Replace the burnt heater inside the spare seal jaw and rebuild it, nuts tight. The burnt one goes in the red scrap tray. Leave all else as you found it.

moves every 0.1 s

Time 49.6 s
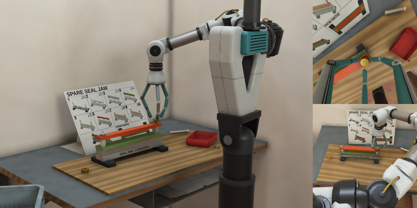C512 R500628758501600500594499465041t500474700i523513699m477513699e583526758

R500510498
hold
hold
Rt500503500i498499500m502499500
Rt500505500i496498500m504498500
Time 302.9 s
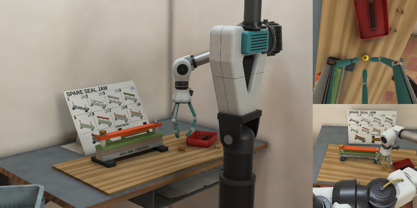C512 R527649750500600500550500413041t500473700i523513700m477513700e609542758

R503528500500483500500
R501515499500488500500
R500507498
hold
hold
hold
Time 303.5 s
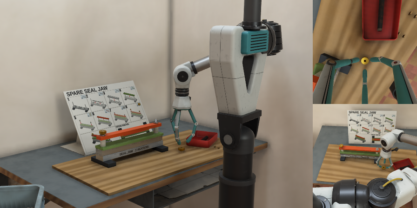C512 R527654750500600500561500421041t500473700i523513700m477513700e608545758

R500503499
R500508498
R500514498
R501518498
R501518498
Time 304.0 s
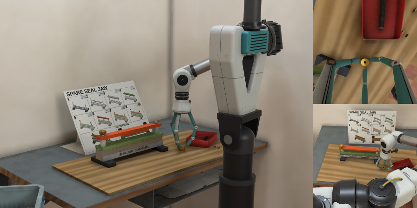C512 R527658750500600500561500420041t500473700i523513700m477513700e607547758

R501515498
R500509499
hold
hold
R500499498t500503500i497499500m503498500
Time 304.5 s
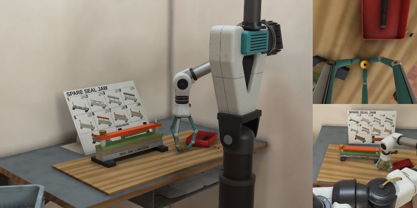C512 R527662750500600500561500420040t500473700i523513700m477513700e606548758

Rt500505500i496497500m505497500
Rt500505500i496497500
Rt500505500i496497500m505497500
Rt500505498i494497498m506497498
Rt500510497i487493496m513493496
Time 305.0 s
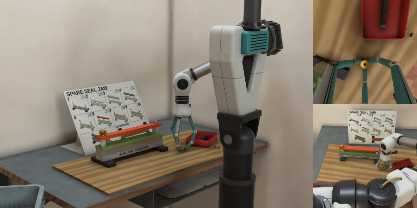C512 R528663750500600500561500420026t500481699i517509699m483510699e606548758

Rt500514495i482490493m518489493
hold
hold
Rt500511497
hold
hold
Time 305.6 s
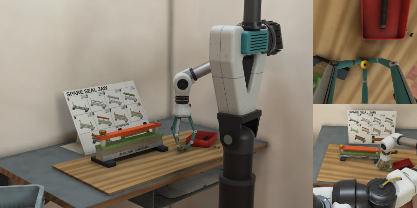C512 R528663750500600500561500420024t500482698i516509699m484510699e606549758

R500493499501499500500
R500487499501498500500
R500478499501493500500
R500470498500489500500
R500458498500484500500e512484500
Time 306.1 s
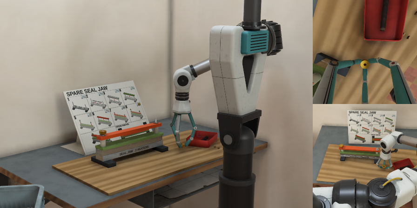C512 R527657750500600501565500424024t500482698i516509699m484510699e607547758

R499447498500482500500e514479500
R495437500500480500500e511477500
R489432501500480500500e504478500
R474435505500479499500t500513496i481490493m519488492e488479503
R459443510500479499500t500514496m520488492
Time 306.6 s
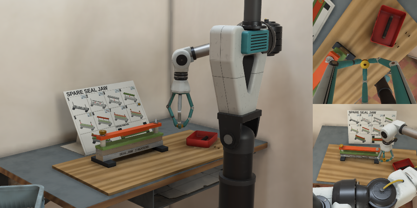C512 R524634751499600501583501444024t500482698i516509699m484509699e610538758

R446457513500479499500
R441468515500479500500i480489492
R446481513500480500500
R456491510500480500500
R471502506500482500500
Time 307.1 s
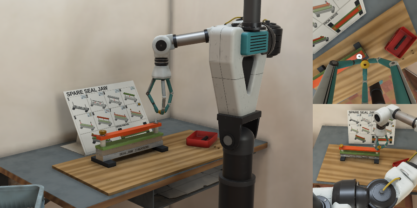C512 R504622757500600500595500469024t500482698i516509699m484510699e591534759

R483508503500480501500
R493509501501466501500
R498505500501449501500e500501500
R500501498501435501500
R500499498500429500500
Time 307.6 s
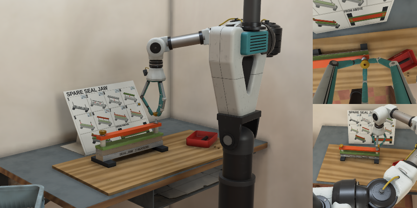C512 R499625758500600500599500511024t500482698i516509699m484510699e587535759

R500499498500427500500
R501499498500426500500
R500499498500426500500
R501498498501426500500e500501500
R501498498501426500500
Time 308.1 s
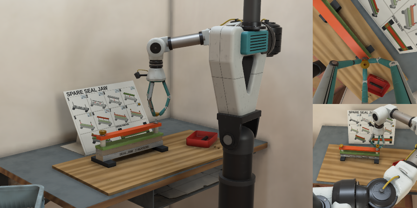C512 R499625758500600500544500590024t500482698i516509699m484510699e587536759

R500498499500426500500
R500499499500426500500
R500499499500430500500
R501499498500449500500
R501498498500471500500
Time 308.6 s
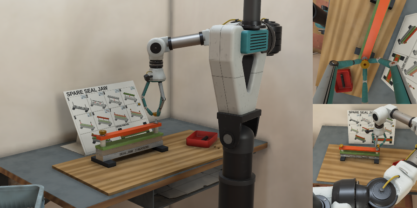C512 R499625758500600500443500582024t500482698i516509699m484510699e587537759

Re499497500
hold
hold
hold
hold
R500502498
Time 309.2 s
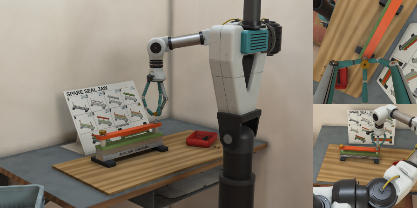C512 R499625758500600500435500576024t500482698i516509699m484510699e587536759

R500505498
R500509498t500513496m520487491
R500511498
R500511498
R500510498500501500500
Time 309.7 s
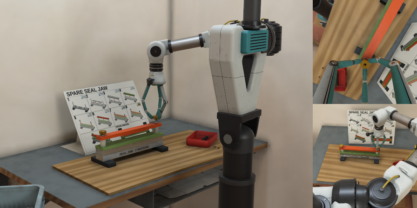C512 R499629758500600500435500576024t500482698i516509699m484509699e587538759

R500507498500510500500
R500503498500523500500
R500500498501541500500e498500500
R500499498501556500500
R500499498500565500500
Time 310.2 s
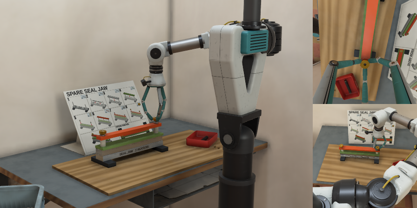C512 R499631758500600501474499597024t500482698i516508699m484510699e586539759

R500499498500569500500i479491492m519487492e499500500
R500499499500571500500
R500499499500571500500
R500499499500571500500
R500499499500571500500e500501500
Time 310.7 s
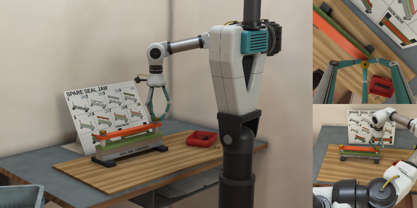C512 R499631758500600500565500576024t500482698i516509699m484509699e586539759

R500499499500572500500
R500499498500572500500
R500499498501572500500
R500499498501571500500e501500500
R500499498500571500500
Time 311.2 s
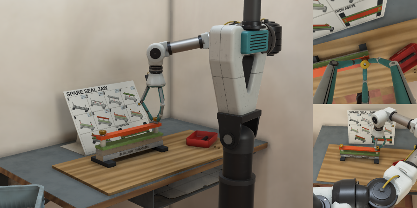C512 R499631758500600500599500488024t500482698i516509699m484509699e586539759

R500499499500571500500m518486492
R501499499500571501500
R501499499500572500500e500500500
R500499498500572500500
R500499498500572500500
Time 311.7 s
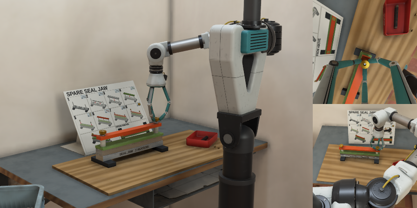C512 R499631758500600500554500416024t500482698i516509698m484509699e586538759

R500499498500571500500
R500498498500571500500e500501500
R500499499500571500500
R500499499500571500500
R500499499500571500500e500500500
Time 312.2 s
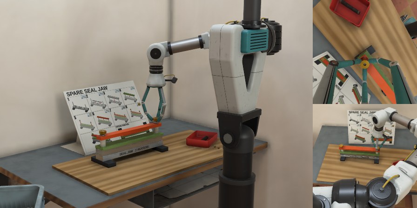C512 R499631758500600500452500412024t500482698i516509698m484509699e586539759

R500499499500572500500
R500499499500572500500
R500499498500568500500
R501498498500550500500
Ri480490492m519488492
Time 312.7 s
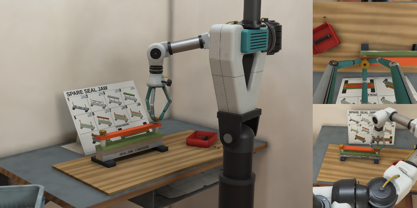C512 R499631758500600500402500481024t500482698i516509698m484509699e586539759

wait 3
R500499499
hold
hold
R500498499t500507498i490495497m510493497
R500498499501497500500t500501500i499500500m500500501
R500497499501478500500t500499500i501501500m499500500
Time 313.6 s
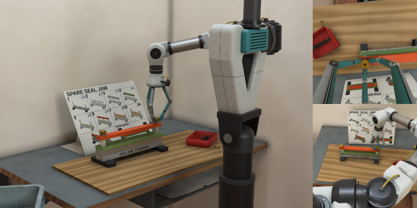C512 R499631758500600500401500486025t500481699i517509699m483510699e586539759

R500498499500455500500t500499500i501501500m499500500
R500498499500437500500t500498499i501501499m498501499
R500499499500429500500t500498500i501500500
R500499499500426500500t500498500i501500500e500500500
R500499498500425500500m499501500
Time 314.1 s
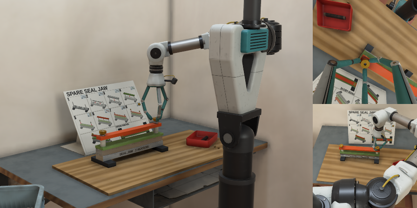C512 R499631758500600500431500428031t500478698i519511699m481511699e587539759

R500499498501425500500i501500500
R500499498501425500500t500499500i501501500m499501500
R500498498501425500500t500498501i502501501m498501501
R500498499500425500500e499499500
R500498498500425500500i501501500
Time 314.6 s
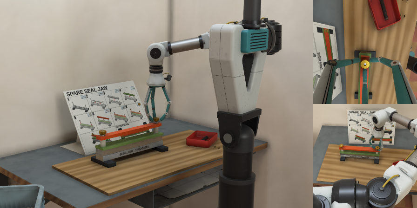C512 R499631758500600500536500407036t500476699i521512700m479512699e586539759

R500499498500425500500
R500499498501425500500
R500499498501425500500
R500498498500425500500e499500500
R500499498500425500500
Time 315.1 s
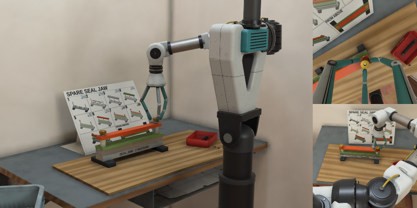C512 R499631758500600500598500483037t500475699i521512699m478512700e586539759

R500498498500425500500
R500499499500425500500
R501498498500425500500
R501499499500425500500e500500500
R501499498500425500500
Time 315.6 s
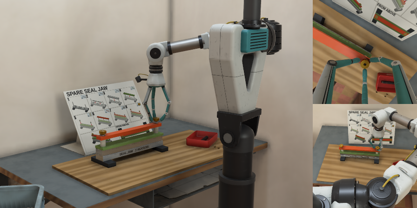C512 R499631758500600500566500576037t500475699i521512699m478512700e586539759

R500499498500425500500
R500499498500425500500
R500498498500425500500e500500500
R501498499500425500500
R501498499500425500500
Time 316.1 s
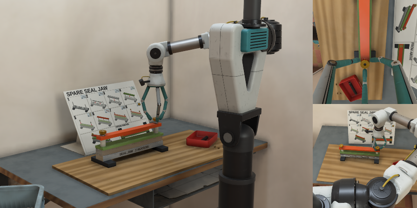C512 R499631758500600500479500598037t500475699i521512699m478512700e586539759

R501499499500425500500
R500499499500428500500t500503500i498499500m503499500
R500499499500441500500t500505500i496498500m505498500e499500500
R500499498500458500500t500505500i496498500m505497500
R500499498500476500500i496498500
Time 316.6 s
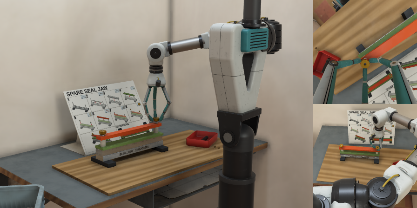C512 R499631758500600500406500535028t500480700i518511699m483510700e586539759

Rt500505498i495496498m506496498
Rt500511496i488492495m514493494
Rt500516494i481487492m522489491
hold
hold
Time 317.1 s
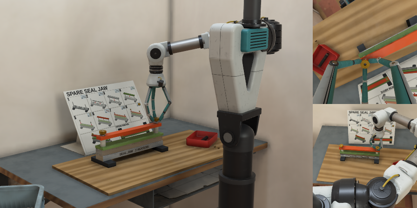C512 R500631758500600500403500526024t500482698i516510699m484509699e586538759

R500498498501523500500t500509498i488492496m513493496
R500498498501546500500
R500498498500565500500
R500498498500572500500t500510497i486494495e500500500
R500498498500574500500
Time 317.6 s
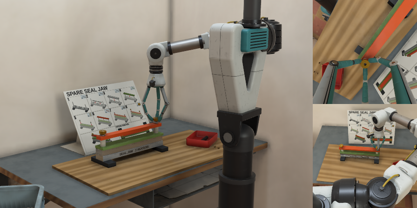C512 R500631758500600500432500574024t500482699i517509699m485510699e586539759

R499498498500575500500
R499498498500575500500
R499498498501575501500i486495495m512491495e500501500
R499498499501575500500
R499498499501575500500i486495496
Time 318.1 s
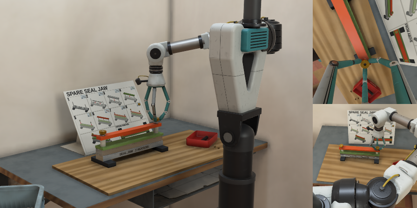C512 R499631758500600500528500596024t500482699i516510698m484509699e586539759

R500498499500575500500i487494496e500501500
R500498499500575501500t500512496i485493495m516490494
R500498499500576501500t500513496i483491494m518489493
R500498499501576500500t500515495i481490493m520488492e501500500
R500498499500575500500
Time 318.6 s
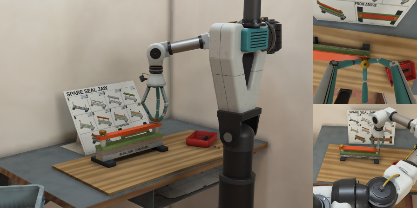C512 R499631758500600500597500525024t500482698i516510699m484509699e586539759

R500498499500575500500
R500498499500575500500t500514496
R501498499500575500500e500500500
R501498499500575500500
R501498499501575500500t500512496i483491494m518489493
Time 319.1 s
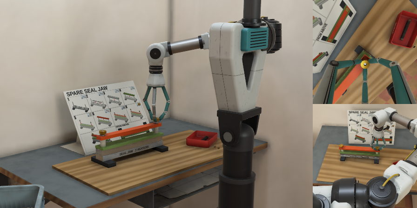C512 R499631758500600500571500430024t500483698i516510699m484510699e586539759

R501498499501575500500t500510497i485492495m516490494
R501498499500576500500t500509497i486493495m515490494e500500501
R500498499500576500500t500510497i485492495m516490494
R501498499500575500500t500512497i482491494m518489493
R501498498500575500500t500514496i480490493m520487492
